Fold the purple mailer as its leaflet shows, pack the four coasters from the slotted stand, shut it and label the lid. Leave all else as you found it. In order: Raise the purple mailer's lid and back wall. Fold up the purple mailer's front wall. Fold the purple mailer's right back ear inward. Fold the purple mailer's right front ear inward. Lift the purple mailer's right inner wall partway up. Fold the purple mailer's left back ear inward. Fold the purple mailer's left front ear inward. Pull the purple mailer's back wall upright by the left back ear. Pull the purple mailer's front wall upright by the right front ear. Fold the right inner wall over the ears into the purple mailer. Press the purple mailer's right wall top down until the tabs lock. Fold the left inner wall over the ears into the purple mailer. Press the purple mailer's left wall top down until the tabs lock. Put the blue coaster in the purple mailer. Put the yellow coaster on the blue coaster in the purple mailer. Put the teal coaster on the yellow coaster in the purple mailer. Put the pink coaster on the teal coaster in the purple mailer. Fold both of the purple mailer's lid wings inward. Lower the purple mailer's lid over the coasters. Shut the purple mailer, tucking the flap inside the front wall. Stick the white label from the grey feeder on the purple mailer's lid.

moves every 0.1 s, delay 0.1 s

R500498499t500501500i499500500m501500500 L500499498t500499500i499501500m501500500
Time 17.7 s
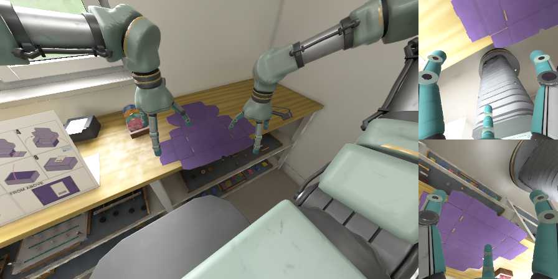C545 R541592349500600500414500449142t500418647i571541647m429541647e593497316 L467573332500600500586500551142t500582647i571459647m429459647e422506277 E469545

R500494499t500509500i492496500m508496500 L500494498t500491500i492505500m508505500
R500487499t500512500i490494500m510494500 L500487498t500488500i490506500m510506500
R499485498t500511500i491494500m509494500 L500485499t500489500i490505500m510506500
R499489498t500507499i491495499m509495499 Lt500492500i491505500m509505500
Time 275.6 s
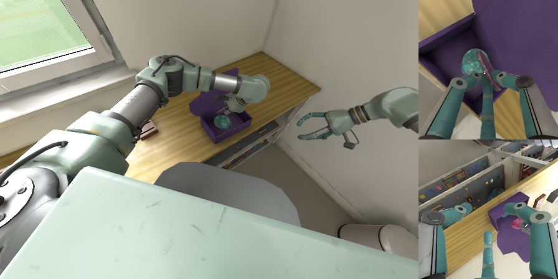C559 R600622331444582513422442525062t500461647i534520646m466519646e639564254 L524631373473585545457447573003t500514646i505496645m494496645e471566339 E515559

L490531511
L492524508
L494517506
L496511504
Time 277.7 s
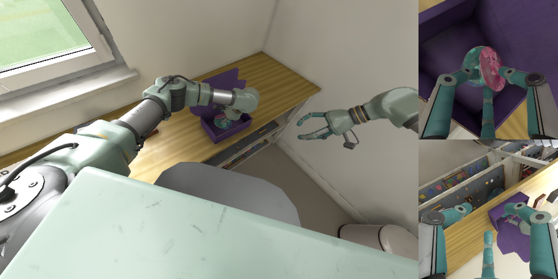C559 R600622331444582513422442525062t500461647i534520646m466519646e640564254 L523648374476588540455453576048t500536647i526484647m474484647e470578336 E515559

L501514495495500497500
L500513496496500497500t500501500
L499509497
L499505499
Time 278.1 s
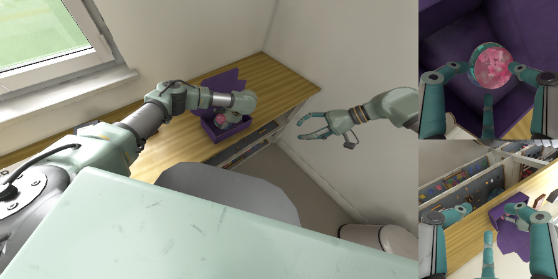C559 R600622331444582513422442525062t500461647i534520646m466519646e640564254 L524653372479591536453459578076t500546646i539477647m460477646e470581335 E515559

L498501500
L498499500500500500500
L498498500
L498498501
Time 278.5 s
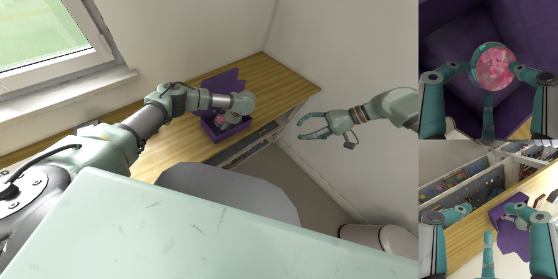C559 R600622331444582513422442525062t500461647i534520646m466519646e640564254 L524655372479591535453459579076t500546647i539477647m460477646e470581335 E515559

L498497501
L498497501
hold
L497497500
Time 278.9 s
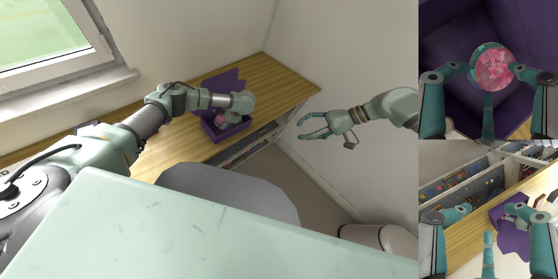C559 R600622331444582513422442525062t500461647i534520646m466519646e640564254 L524654373479591535453459579076t500546647i540477647m460477646e470581335 E515559

L497497501
L498495501
L499486499
L500475497
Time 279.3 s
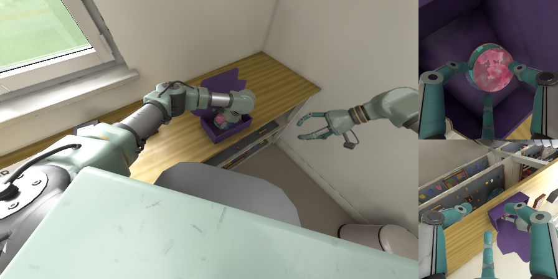C559 R600622331444582513422442525062t500461647i534520646m466519646e640564254 L524653373479591535453459579076t500546647i540477647m460477646e470580335 E515559

L500466496
L500462496
L500462496
L501464496
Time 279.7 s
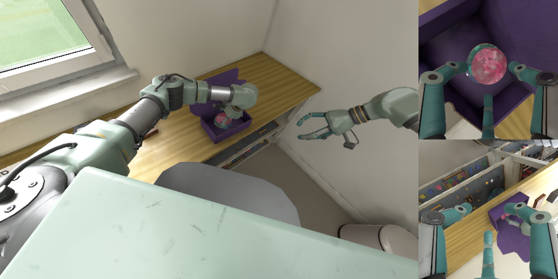C559 R600622331444582513422442525062t500461647i534520646m466519646e640564254 L524644373480591535453459578076t500546647i540477647m460477646e468575337 E515559

L500474496
hold
hold
hold
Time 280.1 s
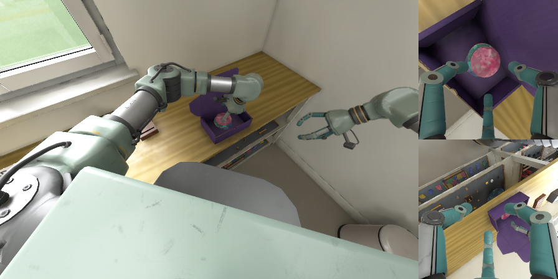C559 R600622331444582513422442525062t500461647i534520646m466519646e640564254 L524635372479591535453459579076t500546647i540477647m460477646e468569339 E515559

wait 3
L498499499
hold
hold
L489489490497496496500t500495500i496503500m504503500
L480481482494492491500
L474475478491489487500t500495500i496503500m504502500
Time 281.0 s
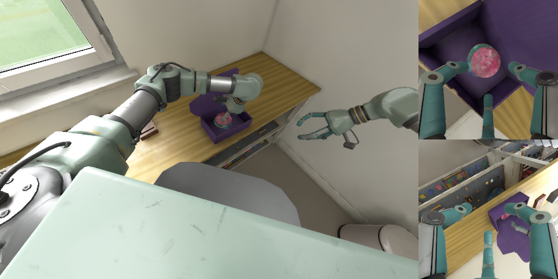C559 R600622331444582513422442525062t500461647i534520646m466519646e640564254 L523634370481592533451462578072t500544647i538478647m461478646e463567340 E515559

L474476478490487486500t500499500i499501500m501500500
L475476480489486486500t500495499i493504498m507504499
L476476481489486485500t500498500i498501500m503502500
L476476483488486485500t500496499i495503499m505503499
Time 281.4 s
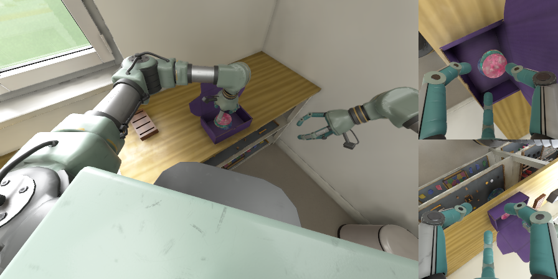C559 R600622331444582513422442525062t500461647i534520646m466519646e640564254 L515626363493598520434480573061t500539646i533481646m466481646e447562342 E515559

L475477484488487485500t500500501i501499501m499499501
L474476487489487485500t500501500
L473477489489487485500
L472478492489486485500i501499500
